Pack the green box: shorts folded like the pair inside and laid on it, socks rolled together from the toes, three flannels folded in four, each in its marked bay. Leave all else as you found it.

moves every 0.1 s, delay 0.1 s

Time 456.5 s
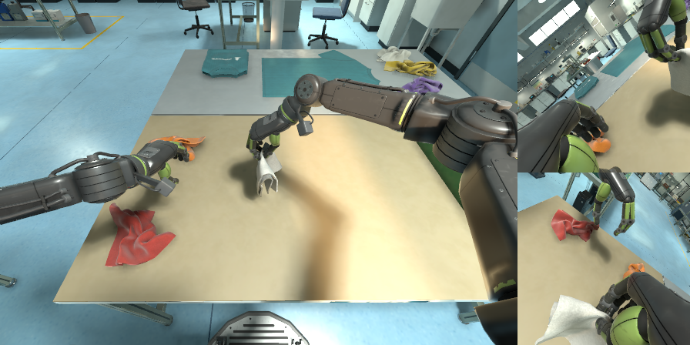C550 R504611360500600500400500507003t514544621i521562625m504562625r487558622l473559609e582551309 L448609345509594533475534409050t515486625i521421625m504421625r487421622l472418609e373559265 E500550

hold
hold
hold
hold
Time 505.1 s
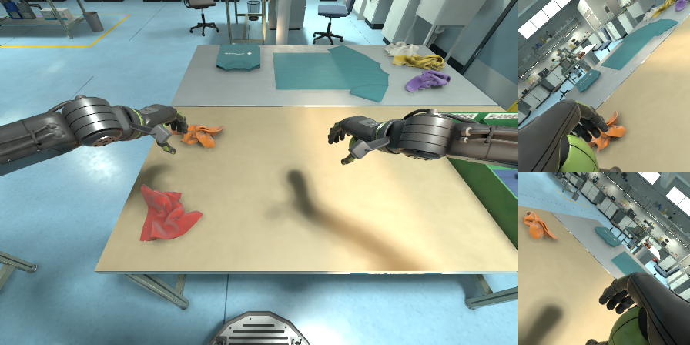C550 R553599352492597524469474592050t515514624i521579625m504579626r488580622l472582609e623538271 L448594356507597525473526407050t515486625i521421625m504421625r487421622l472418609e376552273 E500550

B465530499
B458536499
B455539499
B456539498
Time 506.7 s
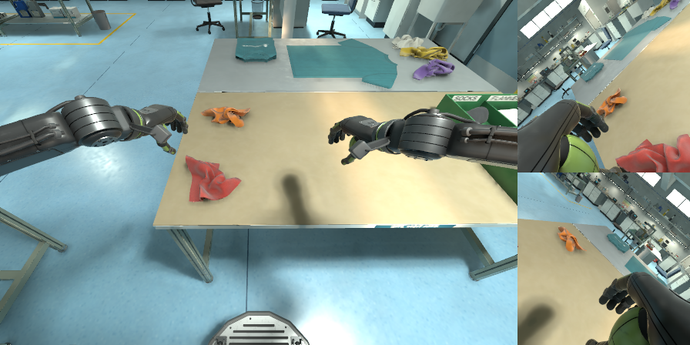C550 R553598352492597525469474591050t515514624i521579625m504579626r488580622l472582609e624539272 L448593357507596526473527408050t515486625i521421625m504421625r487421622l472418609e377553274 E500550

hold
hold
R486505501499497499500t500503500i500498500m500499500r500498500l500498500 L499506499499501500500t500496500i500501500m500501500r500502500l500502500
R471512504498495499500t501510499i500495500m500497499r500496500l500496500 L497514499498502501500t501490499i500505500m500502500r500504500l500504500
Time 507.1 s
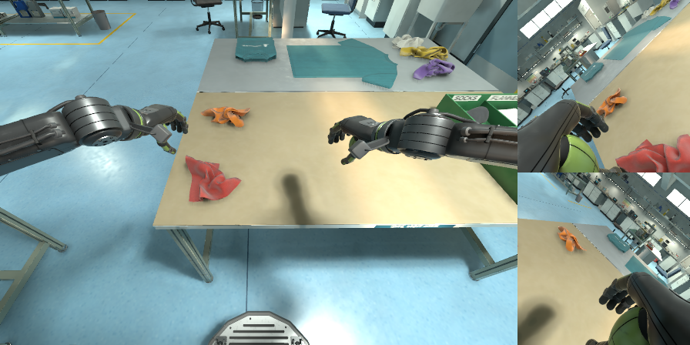C550 R553598352492597525469474591050t515514624i521579625m504579626r488580622l472582609e623539272 L448594357507596525473526408049t515485625i521421625m504421625r487421622l472418609e377553274 E500550

R464515506498494498500t500506499i500497499m500498499r500496500 L496519500497502501500t500494500i500503500
R464516506498493498500t501516497i500491499m500494499r500495500l500496500 L496519501497503501500t501485497i500509499m500505499r500504499l500505500
R465515506498493499500t500502500i500498500m500499500e475499529 L497518500497503501500t500499500i500502500m500501500
R466515505497494499500t501511498i500493499m500496499r500496500l500496500 L497517499497502501500t501490498i500507499m500504499r500504500l500504500
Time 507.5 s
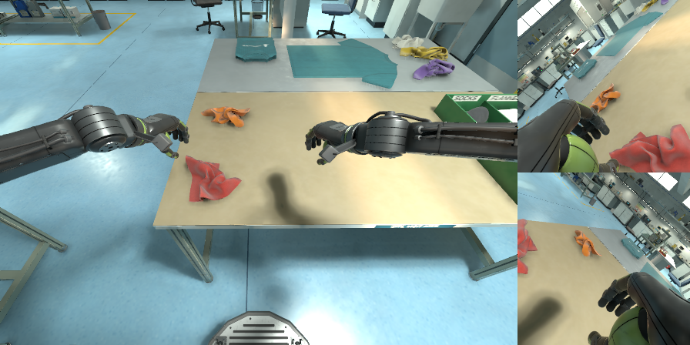C550 R540605355492598521461478589036t516524623i521574625m504576625r488576622l472578609e616539284 L447601357507597521469522408036t515476624i521426625m504424625r487425622l472422609e377554274 E500550

R466514505498494498500t499497501i500500501m500500501 L498516499498502501500t499505501i500501500m500504500
R465515505498493498500t500507499i500495500m500497500r500496500l500496500 L498517500498503501500t500498500i500503500m500501500r500504500l500504500
R465515506498493499500t499495502i500499501m500497501 L497518500497503502500t501487497i500508499m500504500
R466515506497494499500t499498501i500497500m500495500r500496500l500496500 L497517500497502502500t500500501i500503501m500504501r500504500l501504500
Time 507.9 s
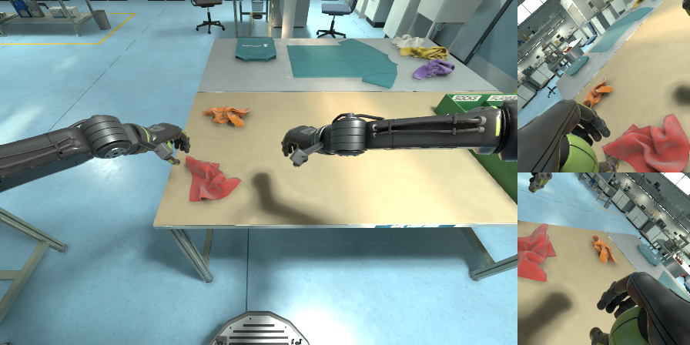C550 R523612358493599515450483585025t516530623i521568625m504573625r488570622l472573609e603540296 L446610358506598516465518408028t516472623i521431625m504427625r487430622l472428609e378556275 E500550

R466515506498494499500m500495500e466503521 L498517500497502501500
R466515505498493499500t500503500i500498500m500499500r500496500l500496500 L498517500497503501500t499506502i500500501m500504500r500504500l500504500
R466515505498493499500t501515496i500492498m500498499 L498517499497503501500t500499500i500503500m500501500
R466515505498494498500t500503500i500496500m500495500r500496500l501496500 L498517499498502501500t501489497i500507498m500502499r500504500l500504500
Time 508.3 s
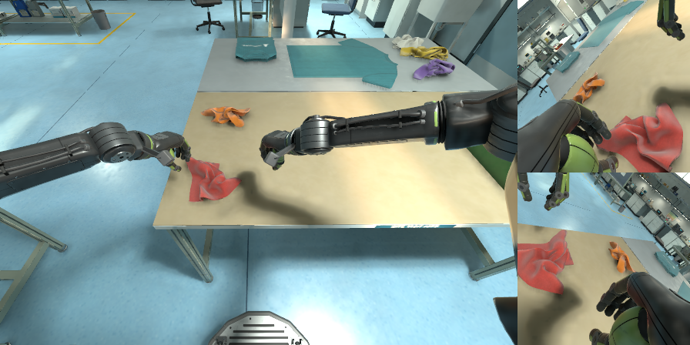C550 R509619360494599511443487581025t515528624i521567625m504568625r488567622l472569609e589541305 L445617358505599512462513409024t515472624i521434626m504432625r487433622l473431609e379558276 E500550

R466515505498494498500t500499501m500496500 L498518500498502501500t500496499i500504499e504501506
R466514506498493499500t500497502i500499501m500496500r500496500l500496500 L497518500497502501500t501488497i500507498m500504499r500504500l500504500e505501507
R466515506498493499500t500499501i500499500m500498500e464514509 L498516500497503501500t499502502i500500501m500504501
R466515506498494499500t501508498i500495499m500498500r500496500l500496500e468526507 L499517499497503501500t499502502i500501501r500504500l500504500
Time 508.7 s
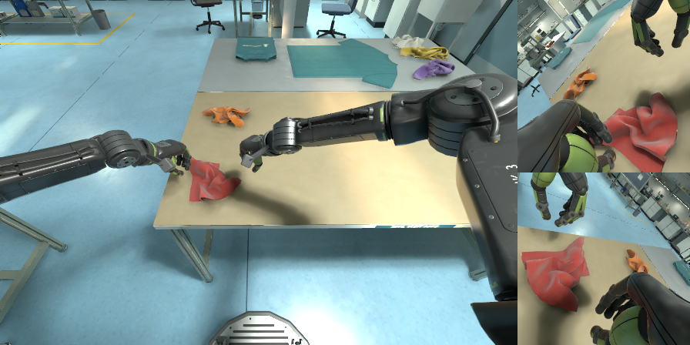C550 R494626363496600507435492575016t515532624i521562625m504564625r488563622l473565609e573544311 L443625358503600508458509409011t516464622i521441624m504434624r487437622l472435609e380559278 E500550

R466515505498494499500t500503500i500497500m500496500e470532504 L498517500498502502500t499503502m500504501
R469513504498494499500t500501500i500499500m500498500e470529502 L499516500498502502500t500499500m500501500
R481508502t501511497i500495498m500497499 L500509499t501489496i500506498m500504498
Rt500499500i500499500m500498500 L500503498t500496499i500502499m500502499
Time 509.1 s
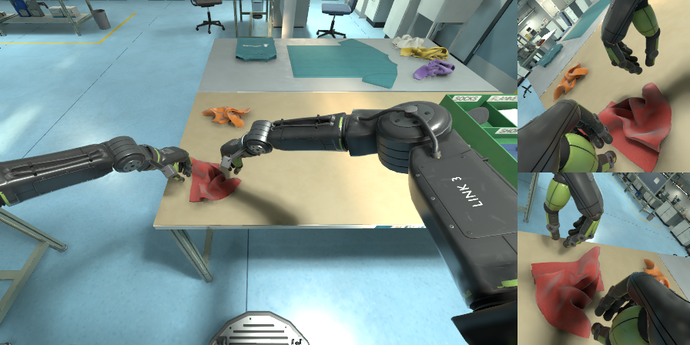C550 R480633365497600502428497569009t515536624i521559625m504560625r488559622l472561609e560555313 L442633358502600504455504411010t515465624i521441625m504439626r487441622l472439609e382562280 E500550

Rt500508497i500496499m500498499 L501498499500500500500t501491497i500505498m500504499
Rt501514494i499492497m500496498 Lt501489496i500506498m501504499
R501499499500499500500t500500501i500501500m500500501
R501499499t500497502i500501501m500501501 Lt499509503i500496502m500499501
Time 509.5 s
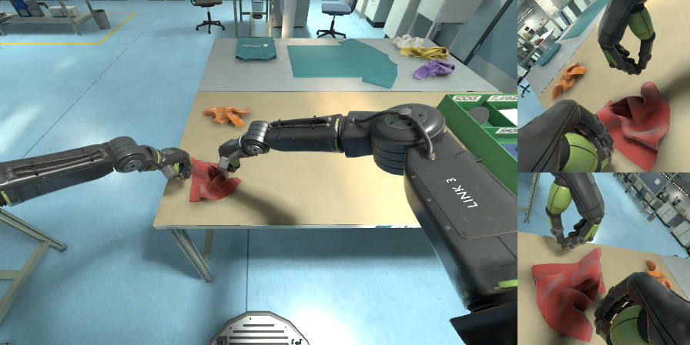C550 R478634366497600502427497569000t515545621i520555624m504557623r488559622l473561609e558556313 L442634358502600503454503411000t516455621i521446624m504444624r487441622l472439609e383562280 E500550

Rt500494502i500501501
R500500499t500493502i500502501 L501501499
R496510500m500500501 L503510501499500501500i500499500
R492522501499500499500 L506521504
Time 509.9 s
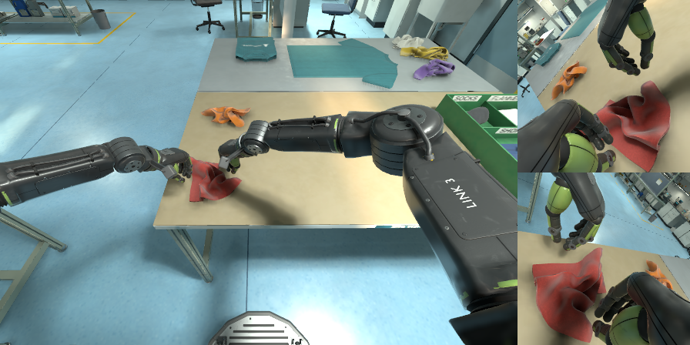C550 R478634366498600502427497568005t515538624i521557625m504558625r488559622l473561609e558557313 L442635358502600503454503411007t515464624i521442626m504442625r487441622l472439609e383562280 E500550

R490528502498500498500 L507527506498500501500
R489527503 L506527506498500501500
R493521501 L504521503
R497514500e490519495 L502514500
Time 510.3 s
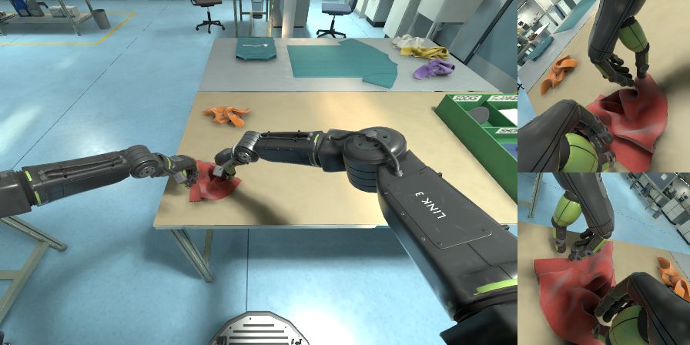C550 R473646367500600500427500568007t515536624i521558625m504558626r488559622l473561609e550566311 L444646361500600500454500411007t515465624i521442625m504442625r487441622l472439609e388567285 E500550

R499510499e493518495 L502510499
R500511499500500500500e493517494 L502510499
R500512500e491516494 L502510499
R500511500e492515494 L501511499
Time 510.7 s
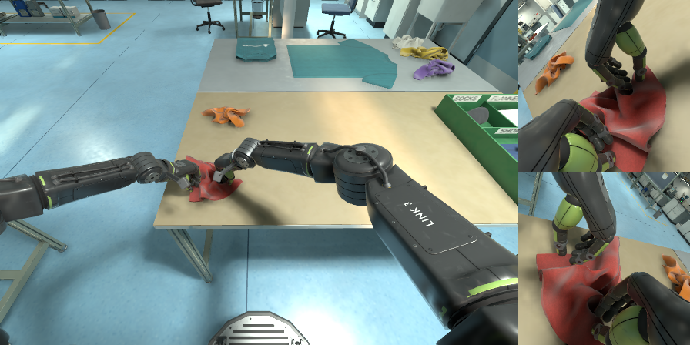C550 R473652368500600500427500568007t515536624i521558625m504558626r488559622l473561609e547573309 L445651362500600500454500411007t515465624i521442625m504442625r487441622l472439609e390570286 E500550

R500507499 L502506499
hold
R502503498
Rt499501500i501502501
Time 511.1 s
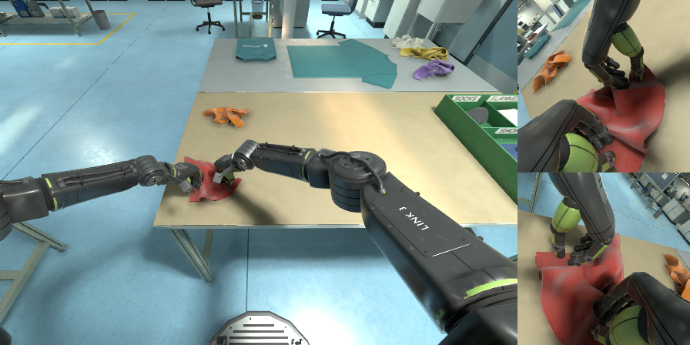C550 R472653369500600500427500568008t515535625i521557625m504558626r488559622l473561609e545577308 L445654362500600500454500411007t515465624i521442625m504442625r487441622l472439609e391572287 E500550

Li500499500
hold
L500501499m500499500
L500503499i500499501m500499501
Ri500502500 L500504499
Rt499501499i500503500 Li500498501
Lm500498501
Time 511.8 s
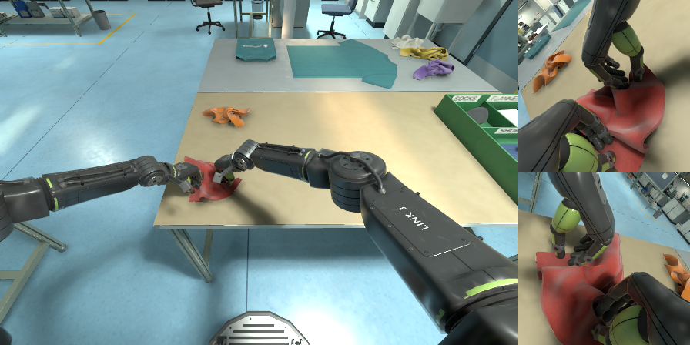C550 R472653369500600500427500568008t515535625i521558625m504558626r488559622l473561609e545577308 L445654362500600501454501411007t515465624i521443625m504443625r487441622l472439609e391572288 E500550

Ri500502501
Li500497501
Rm500499499r500495500l500495500
Rt500506499i500499500m500497499 L500502499i500496501m500497501
Rt501510497i500496498m500496498
Rm500497499l500498500
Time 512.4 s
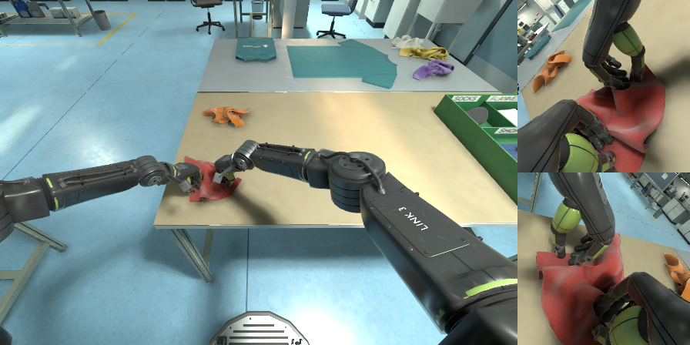C550 R472654369500600500427500568007t515536624i521558625m504557625r488555622l472557609e545577309 L445654362501600501454501411007t515465624i521443625m504442625r487441622l472439609e391572288 E500550

Rt501507498i500498499r500499500
Rt501505499 L500502498
Lt501500500
R504502497500502500500t501503499i500499500 L501502497
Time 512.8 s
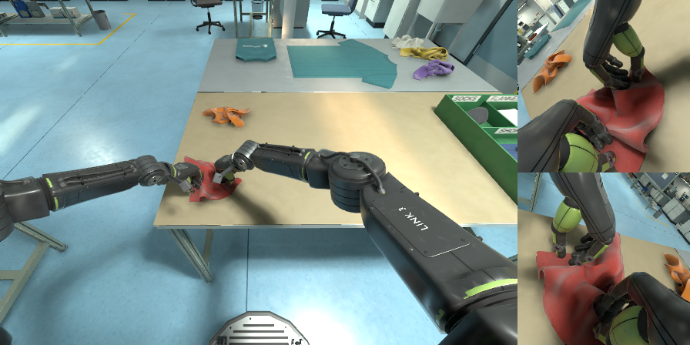C550 R472654369500600500427500568003t515538623i521557624m504555624r488553622l472555609e545577308 L445654362500600501454501411008t515465624i521442625m504442625r487441622l472439609e391572288 E500550

R511503493500507500500t501502499m500500501e514500502 L504502495
R518503489500510499500t501500500i499500500e523500502 L507502492i500497500
R522502487500511499500 L508502490
R523502487500512500500t500498501 L508502489
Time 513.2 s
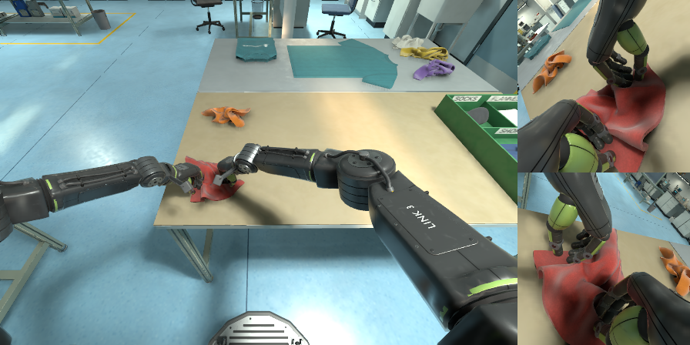C550 R475654367500600500431500573002t515539623i521558625m504556625r488553622l472555609e551576309 L446654361500600501454501411008t515464624i521441626m504441625r487441622l472439609e391572287 E500550

R522502487500512500500m500501500 L508502489
R521502487499512499500 L508502489
R520502487499512499500t500497501r500499500 L508502490i501500501
R521502488500512500500 L508502490t500501501
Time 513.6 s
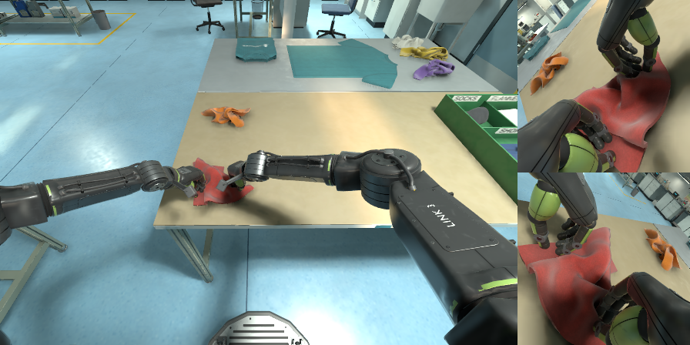C550 R483654362500600500446500584003t515539623i520559625m504556625r488553622l472555609e560576309 L449654357500600501454501411009t515464624i521440625m504441625r487441622l472439609e390573285 E500550

R521502488500512500500i501500501 L508502489i501501501m499500501
R521502487500512500500 L509502489m499500500
R521502484499510499500 L512502487t500502500e502502501
R521502483499509499500m500499500l500499500 L514502485i500499500
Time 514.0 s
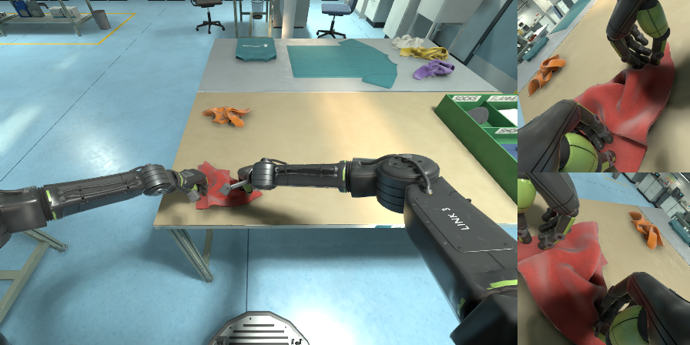C550 R491654358499600501462499592004t516539623i521559626m504557625r488552622l472555609e568578307 L452654354500600501454501411008t515464625i522442626m503441626r487441622l472439609e389575285 E500550

R520502482500508500500e516501496 L515502485m501500500
R520502482500508500500 L515502485
R520502482499508499500t499498501 L515502485t501501500i500499500
R520502482499508499500 L516502485
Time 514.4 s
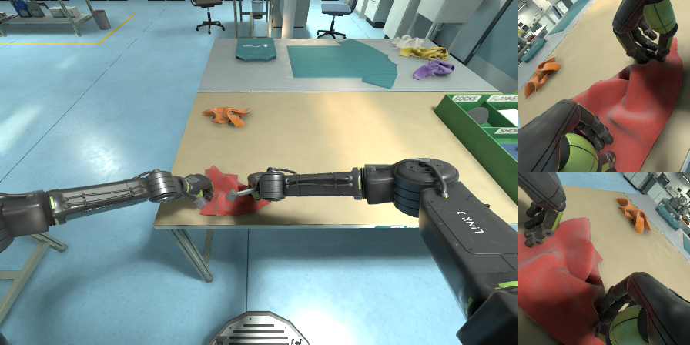C550 R498654352499600501472499596004t516539623i521559626m504556626r488552622l472554609e575578306 L457654349500600501454501411008t515465624i521442626m504442625r487441622l472439609e390576284 E500550

R520502482500508500500 L516502485i499499500
R520502482500508500500i500499500r500499500l500499500 L515501485
R520502482499508500500m500499500 L515501485i500498500
R520502482499508499500 L515501485
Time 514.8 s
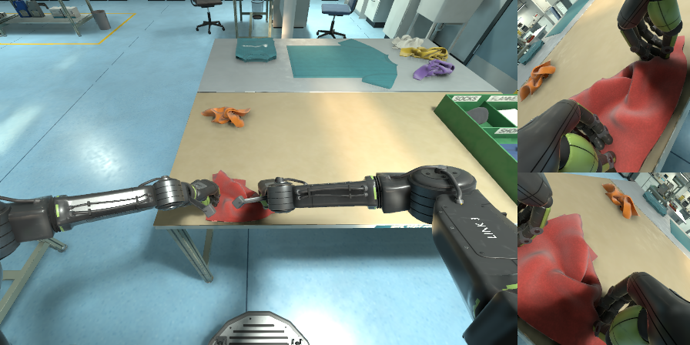C550 R506654344500600501485499599003t516539624i521559626m504556626r488552622l472554609e582580303 L463654343500600500454500411008t515465624i520442625m504442625r487441622l472439609e391579284 E500550

R520502482500508499500i500498499e513502494 L515501485
R518502485500507500500e511501495 L513501487
R511502491t500499500 L508501492i500499501
Lt501498500i500499500r500505500l500505500
